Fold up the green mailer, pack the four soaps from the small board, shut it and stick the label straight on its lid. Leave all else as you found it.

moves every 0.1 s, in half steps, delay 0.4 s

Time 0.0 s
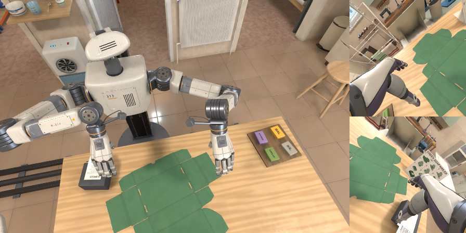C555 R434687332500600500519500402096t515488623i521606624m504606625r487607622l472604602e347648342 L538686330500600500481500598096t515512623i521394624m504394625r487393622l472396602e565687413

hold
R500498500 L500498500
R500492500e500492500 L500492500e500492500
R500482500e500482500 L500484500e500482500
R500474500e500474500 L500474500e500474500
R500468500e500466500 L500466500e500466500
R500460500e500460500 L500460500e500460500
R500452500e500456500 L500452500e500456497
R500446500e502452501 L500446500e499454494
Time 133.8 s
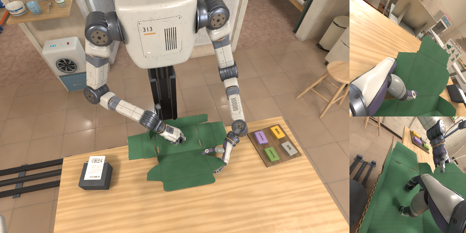C555 R495735379501600500599499485058t515510624i524582626m507584625r490540566l479539560e400682420 L534719341406530485477474594063t515492625i521414625m504415625r487415621l472412609e570683451

Ri499497500 L544494505
Rt500505500i499497501m500500501 L570490509
Rt500509499i499495500m500497500r500500498l500500498 L587486514
Rt501514498i499494500m500494499r500500497 L594486517494510491500
Rt501516498i499493500m500494499r500500497l501500497 L594490517482528474500
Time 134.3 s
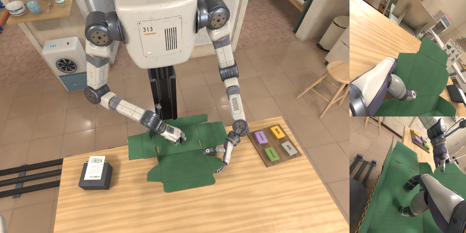C555 R495735379500600500599500485062t515510625i524589625m506583625r490540566l479539560e400682420 L538719342406530485477474594063t515492625i521414625m504415625r487415621l472412609e572682452

Rt501514499r500500497 L588492515472542464500
Rt501507500i500493500m500500501r500500497l501500497 L580494516468546459500
Rt500502500i500494500m500502501r500500497 L563500516468546459500
Rt500500501m500503501r500500497l500500498 L539510514468546459500
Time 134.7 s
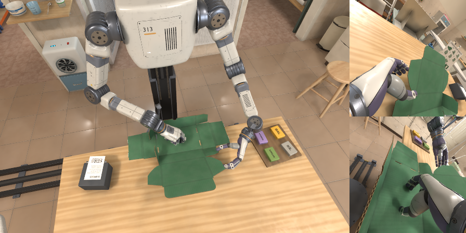C555 R495735379500600500599500485054t515514624i523587625m506579624r490540563l479539558e400682420 L556716346408538491483481597063t515492625i521414625m504415625r487415621l472412609e581678452

Rt500499501i500495501m500504501r500501499l500501499 L522516514467546456500
Rt500499501 L515518513467546456500
Rt500498500i500497500r499501501l500500501 L515520513466546458500
Rt500498500m500503500r499500502l500500502 L515520513468546459500
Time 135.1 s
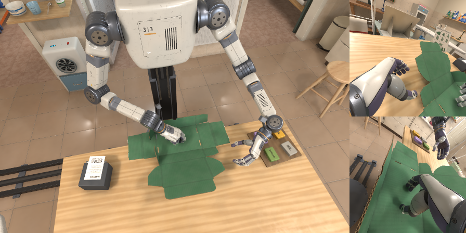C555 R496735379500600500599500485052t515515624i524586625m506578624r490540560l479539555e400682420 L569717350422562508513504599063t515492625i521414625m504415625r487415621l472412609e589673446

Rt500497500r500500503l500499502 L514520515467546456500
Rl500499502 L513520517467546456500
Rr500500502 L514522518466546458500
Rl500500501 L514522518468546459500
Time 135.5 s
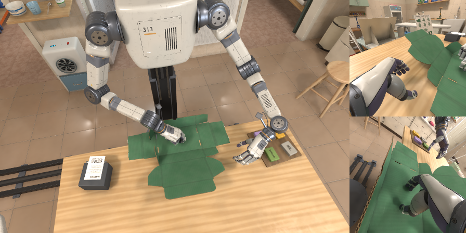C555 R496735379500600500599500485053t515514624i524586625m506580625r490541561l479540555e400682420 L574722354448585512547517587063t515492625i521414625m504415625r487415621l472412609e592670444

Rr500500501 L513522517468546459500
Rr500500501l501500501 L514524518467546456500
L515526521467546456500
L515524521468546459500
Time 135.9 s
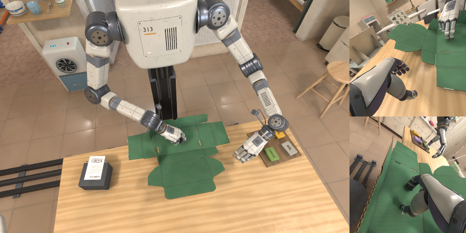C555 R496735379500600500599500485054t515514624i524586625m506581624r490540563l478539557e401682420 L578726357479598502577515563063t515492625i521414625m504415625r487415621l472412609e595668446

L511520515474536468500
Rt500497501 L507510508487520483500
Rr500500501
Rm500502501 L500500497500500500500
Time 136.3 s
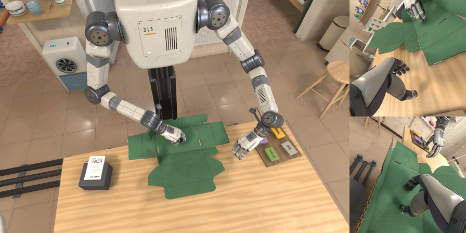C555 R496735379500600500599500485054t515514624i524586625m506581624r490540564l479539558e401682420 L582731360507598482595499532063t515492625i521414625m504415625r487415621l472412609e597666452

hold
L498502499
hold
hold
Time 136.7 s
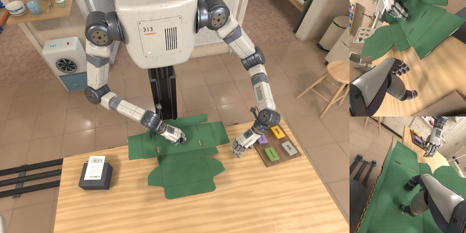C555 R496735379500600500599500485054t515514624i524586625m506581624r490540565l479539558e401682420 L583732361512596475597494524063t515492625i521414625m504415625r487415621l472412609e598666454

L500502497
hold
L500502497
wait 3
Lt504497500i500497500m500499500
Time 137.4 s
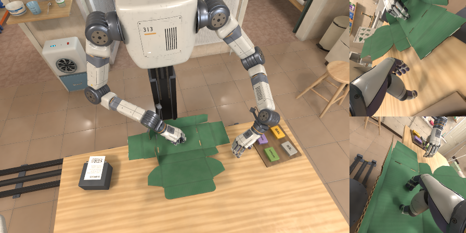C555 R496735379500600500599500485054t515514624i524586625m506581625r490540565l479539558e401682420 L583733361512596475597494524063t515492625i521414625m504415625r487415621l472412609e598666454

Lt530481499i501484498m500488502r500495501
Lt551457486i503461487m500471501r499482499l498493497
Lt548436468i505453477m500451490r497460491l494482491
Lt517429456i504464477m501453481r496456484l491475485
Lt490446463i502482485m501466479r497468483l491474479
Lt483471481i501492492m500484486
Lt491491494m500492492r499492492
